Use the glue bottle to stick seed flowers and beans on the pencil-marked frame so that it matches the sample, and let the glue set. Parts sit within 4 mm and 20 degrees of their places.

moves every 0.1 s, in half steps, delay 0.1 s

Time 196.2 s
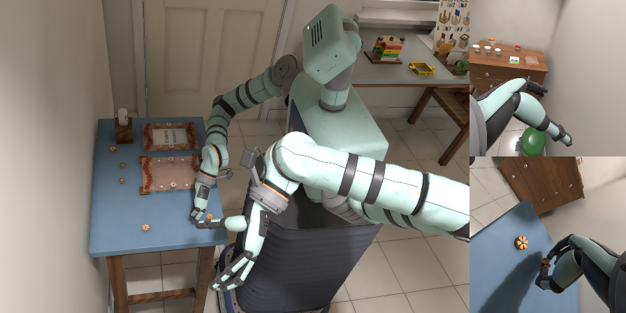C545 R500747434465594500500500400009t514524590i515554591m506537556e519712531 L508634330417555488468472591081t513510603i518411604m503411605e607605339

R482474573500478500500
R478484587500474500500e498434587
R478496587500474498500e507434580
R479504581500476498500t501502499
R482508567500480500500m500500499
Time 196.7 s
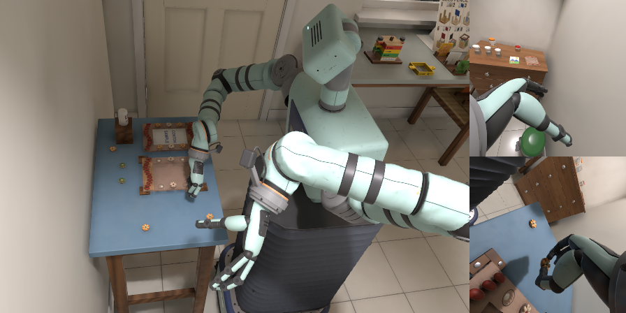C545 R494743454466594492522500402009t514523591i515554591m506537557e518695552 L507634331417555488468472591081t513510603i518411604m503411605e607605339

R488514550500484500500
R493514529t500501499
R497512512502496500500
R500508504m500500501
R502502502500500500500
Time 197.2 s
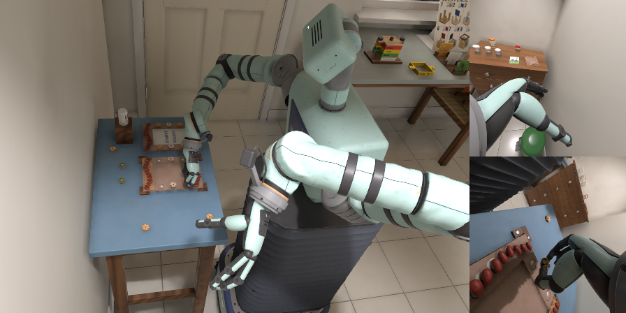C545 R491747463467594489532500405009t515523590i515554591m506537556e520691556 L507634331417555488468472591081t513510603i518411604m503411605e607605339

hold
R502496500
hold
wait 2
R502502500
R502508500
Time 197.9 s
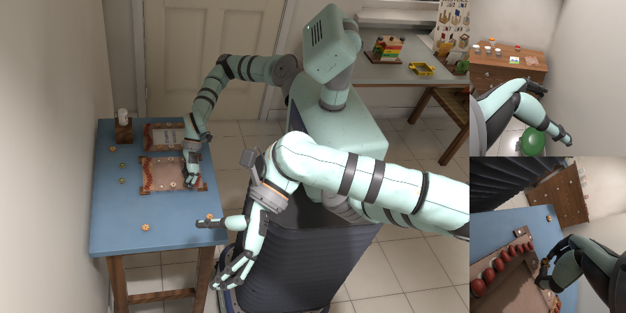C545 R491747463467594489532500405009t515524590i515554591m506537557e520691556 L507634331417555488468472591081t513510603i518411604m503411605e607605339

R502516502
R502520502
R502516500
R502510500i500498500
Ri500499500
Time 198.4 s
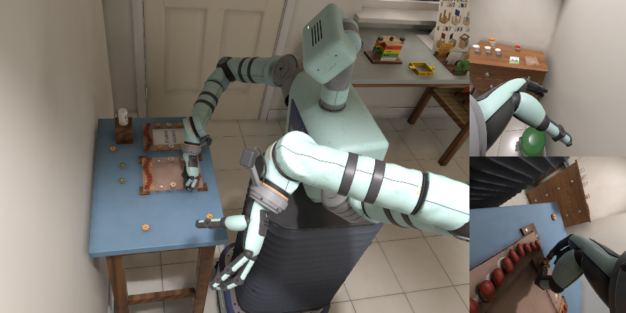C545 R491752463467594489532500405009t515524590i515554591m506537557e521693555 L508634331417555488468472591081t513510603i518411604m503411605e607605339

Rt500499500i500501500
Rt500498500
Rt500497501i500502500
Rt500497501i500503500
Rt499496501i499505500
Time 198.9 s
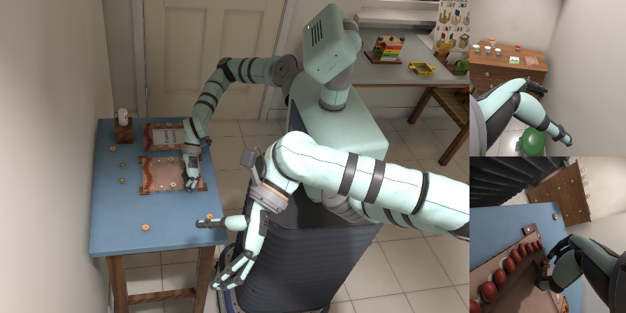C545 R491753463467594489532500405012t515522590i515555591m506537557e521693555 L508634331417555488468472591081t513510603i518411604m503411605e607605339

Rt499495500
hold
Rt500498499m500500501
Rt500501500m500500503
Rm500500504
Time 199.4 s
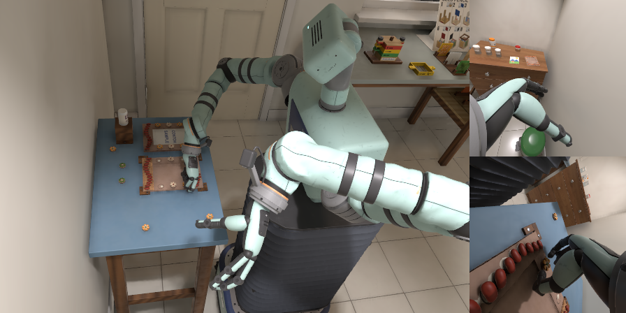C545 R491753463467594489532500405019t514517590i514560591m506537558e521694555 L507634331417555488468472591081t513510603i518411604m503411605e607605339

hold
Rt500501500m500500502
hold
Rt500498500i500503500m500500501
R502490500
R504482500
R507470491500504500500
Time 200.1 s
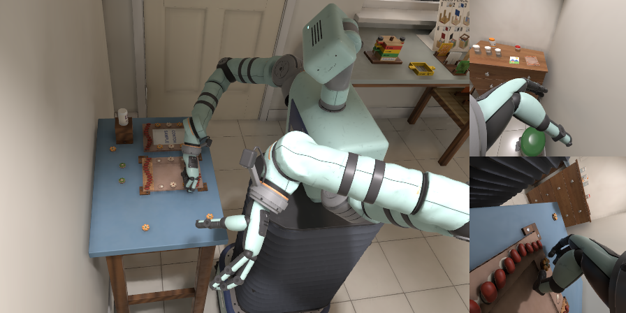C545 R491752463467594489532500405020t514517591i514562591m506537562e521693556 L507634331417555488468472591081t513510603i518411604m503411605e607605339

R514462480500506500500
R526464465500512500500
R538470447500518500500
R548480432500522500500
R553488423500524500500
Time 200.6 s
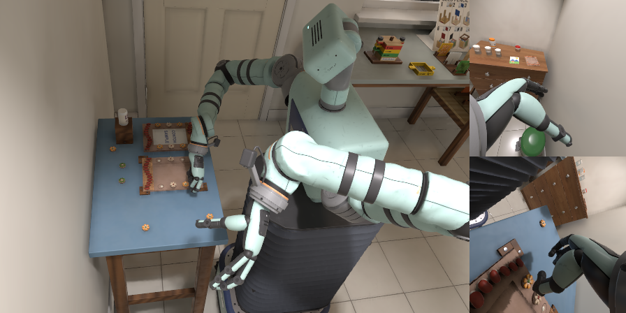C545 R498744454466594493521500402021t514516591i514563591m506537562e519700548 L508634331417555488468472591081t513510603i518411604m503411605e607605339

R554494425500526500500
R548500432500524500500e519572419
R540504445500518500500
R531508458498514500500
R519512476498510500500
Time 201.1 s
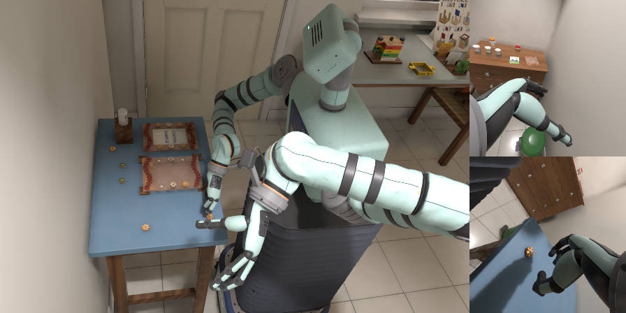C545 R511744436466594500500500400021t514516591i514563591m506537562e524717529 L508634330417555488468472591081t513510603i518411604m503411605e607605339

R511510491
R506506497
hold
hold
hold
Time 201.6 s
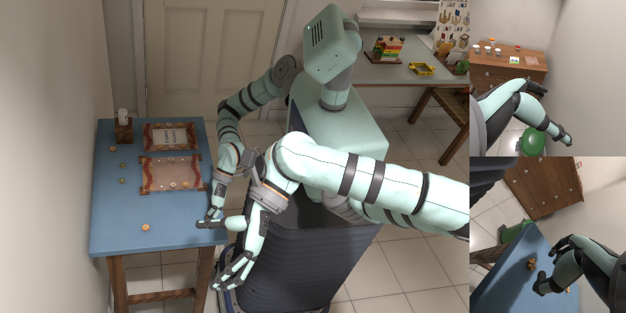C545 R513746433466594501497500400021t514516591i514563591m506537562e525719527 L508634331417555488468472591081t513510603i518411604m503411605e607605339

hold
R502500502
R502506502
R502516504
R502522504
R502524502500500500500
R504524502
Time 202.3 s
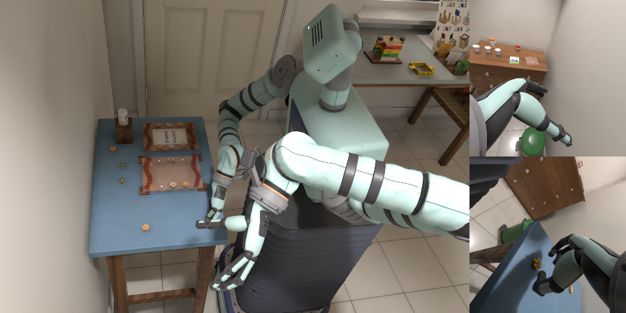C545 R513751433466594501497500400021t514516591i514563591m506537562e527720528 L508634331417555488468472591081t513510603i518411604m503411605e607605339

R504516502
R502508502
hold
R500500502
Rt500503500i500497500
Rt500505500i500495500
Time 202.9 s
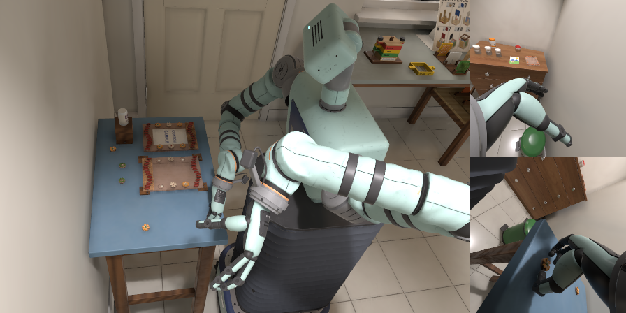C545 R513754433466594501497500400021t514516591i514563591m506537562e528720529 L508634331417555488468472591081t513510603i518411604m503411605e607605339

hold
Ri501496501
Ri501496501
Rt501502500i501496501
Ri500495500
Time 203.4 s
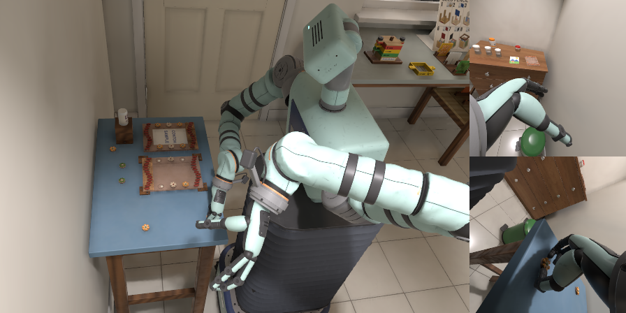C545 R513754433466594501497500400013t514521591i515557591m506537562e528720529 L508634330417555488468472591081t513510603i518411604m503411605e607605339

Rt500503500i500495500
Rt500503500i500495500
Rt500500499i500499500
Rt500501499i500498499m500500498
Rm500500497
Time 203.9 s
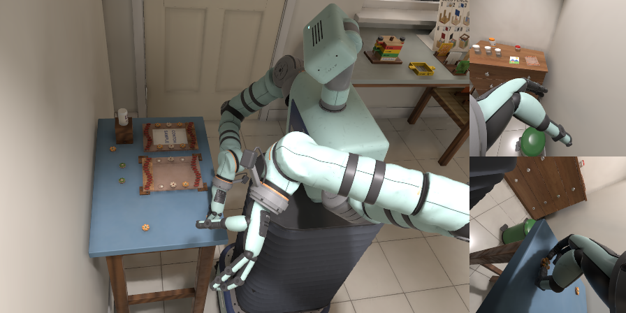C545 R513754433466594501497500400011t514522590i515554591m506537562e528720529 L508634330417555488468472591081t513510603i518411604m503411605e607605339

Rt500503499i500497499
Rm500500497
hold
R500498502m500500497
R500492502
R498482504
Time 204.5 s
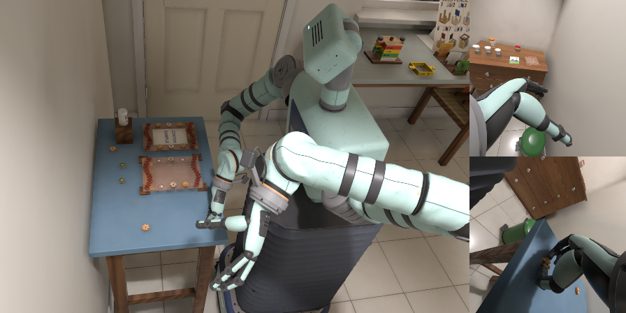C545 R513754433466594501497500400009t514524590i515554591m506537556e528720529 L508634331417555488468472591081t513510603i518411604m503411605e607605339

R491466507500502500500t500501500
R481456512500504500500
R465456526500508500500m500500501
R446460539500512500500
R429472547500516500500
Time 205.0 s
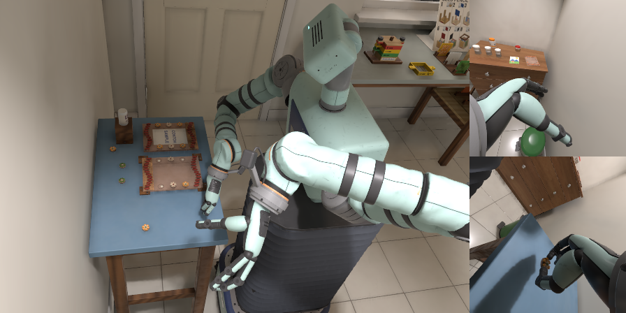C545 R505744438466594503491500400009t514523591i515554591m506537557e523715532 L508634330417555488468472591081t513510603i518411604m503411605e607605339

R418482554500518500500
R414490557500518500500
R414498557500518500500
R420504554500518500500
R427506549500516502500
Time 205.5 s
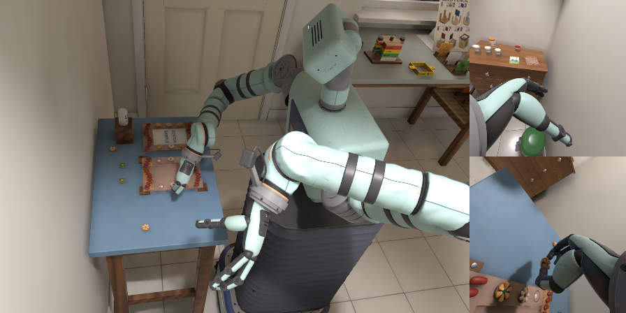C545 R481743453468594508475500403009t514523591i515554591m506537557e520706542 L507634331417555488468472591081t513510603i518411604m503411605e607605339

R442510541500512502500t501502499
R457516529500510502500m500500499
R476516517
R491512509t500502499
R498506504
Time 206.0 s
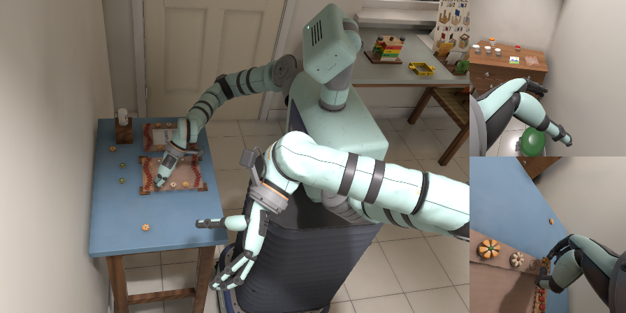C545 R470747460468594511468500405009t515523591i515554591m506537556e520705544 L507634331417555488468472591081t513510603i518411604m503411605e607605339

Rm500500501
hold
R502498500
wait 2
R502502502
R504508502500502500500
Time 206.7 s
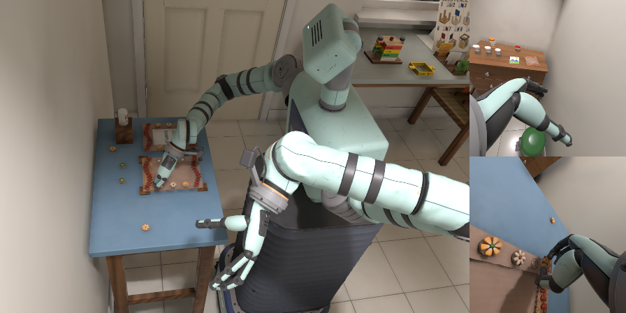C545 R470748460468594511468500405009t515523590i515554591m506537557e520705544 L508634331417555488468472591081t513510603i518411604m503411605e607605339

R504514500
R504518502
R504516502
R502510500t499501500i500498500
Rt500501500i500499500
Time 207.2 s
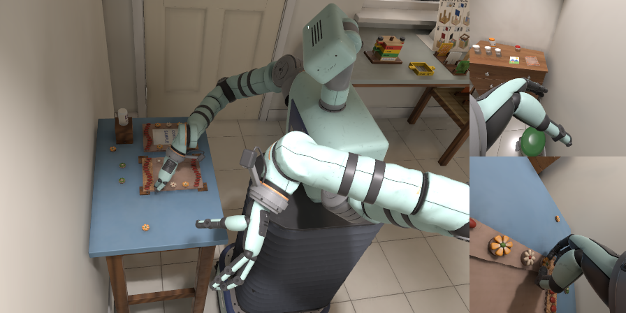C545 R471752460468594511467500406009t515523591i515554591m506537557e522707543 L508634331417555488468472591081t513510603i518411604m503411605e607605339

Rt500499500i500501500
R502498502t500498500
Rt500497500i500502499
Ri500503500
Rt500496501i500504500
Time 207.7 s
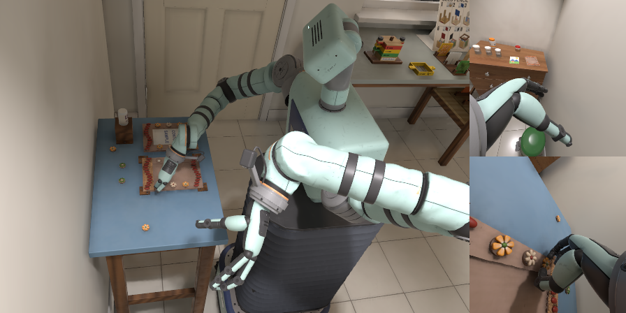C545 R471753460468594511467500406013t515521591i515556591m506537557e522707544 L508634331417555488468472591081t513510603i518411604m503411605e607605339

Rt500496500
Rt500496500
hold
hold
hold
R500490500t499497500i499503500m500500502
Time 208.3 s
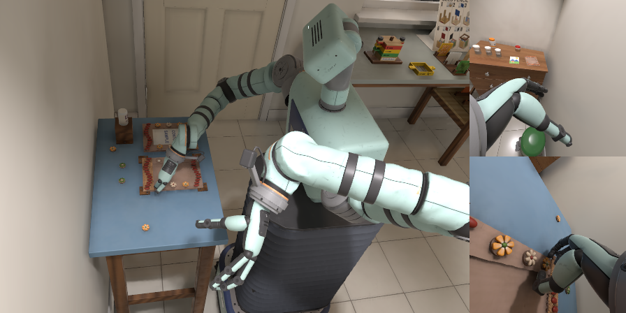C545 R471753460468594511467500406019t514517591i515559591m506537557e522707544 L508634331417555488468472591081t513510603i518411604m503411605e607605339

R500480498t499496500m500500504
R498468486502498500500t499499500i499503500m500500504
R497460472502494502500t500501500m500500503
R494462448500488502500t500502500
R487468427500484502500
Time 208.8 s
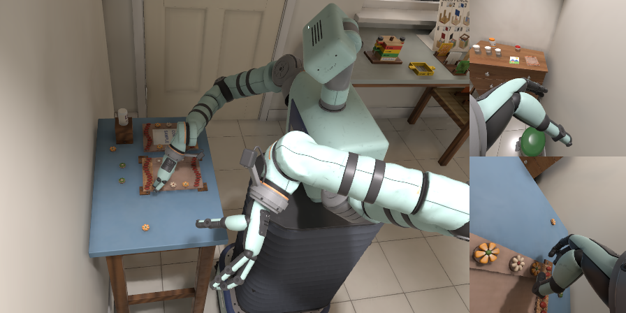C545 R470746455467594511470501405022t514515591i514562591m506537561e516705539 L508634331417555488468472591081t513510603i518411604m503411605e607605339

R485480411500480504500m500500501
R484490403500478504500
R484496403500478504500
R487500411498480504500
R490506429498484502500
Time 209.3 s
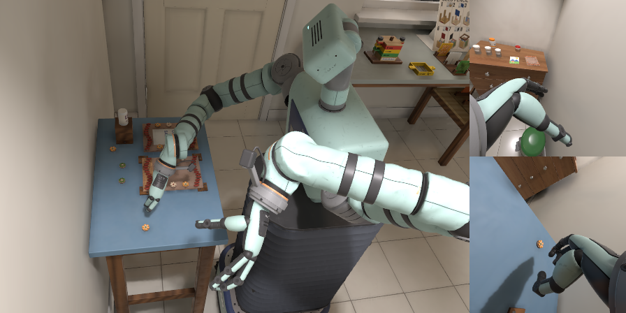C545 R466743430463593505489501401021t514516591i514563591m506537562e506703517 L507634330417555488468472591081t513510603i518411604m503411605e607605339

R494510446498488502500
R496510468
R498510486500496502500
R500506496
hold
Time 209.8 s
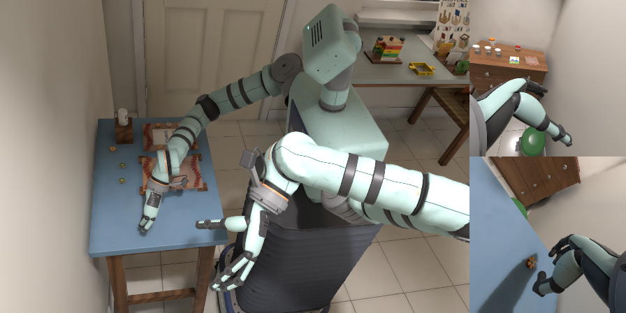C545 R464746418461592502497501400021t514516591i514563591m506537562e505703509 L508634330417555488468472591081t513510603i518411604m503411605e607605339

hold
hold
R502496502
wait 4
R502496504
hold
hold
hold
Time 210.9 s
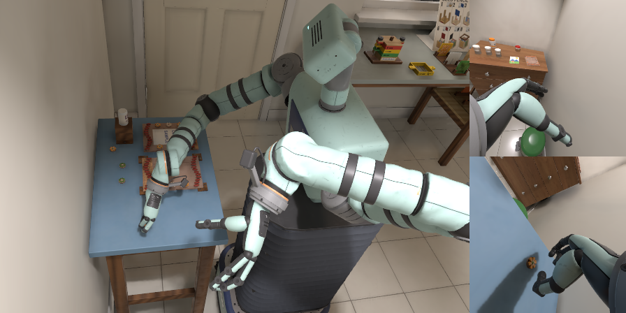C545 R464746419461592502497501400021t514516591i514563591m506537562e505703510 L508634330417555488468472591081t513510603i518411604m503411605e607605339

R500500502
R500506502498500500500
R504514502
R504522500
R504526500
R504524502498500500500
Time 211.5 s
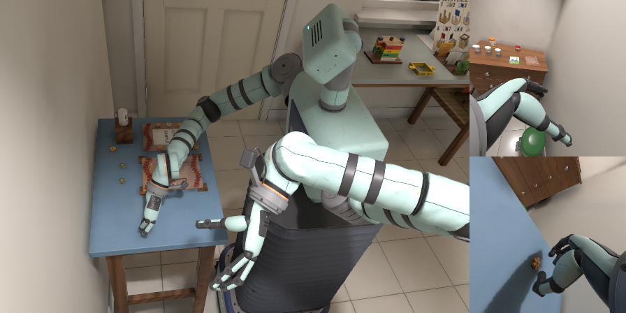C545 R464751419461592501497500400021t514516591i514563591m506537562e507705509 L508634331417555488468472591081t513510603i518411604m503411605e607605339

R502516502
R500508502
hold
hold
Rt500503500i500497500
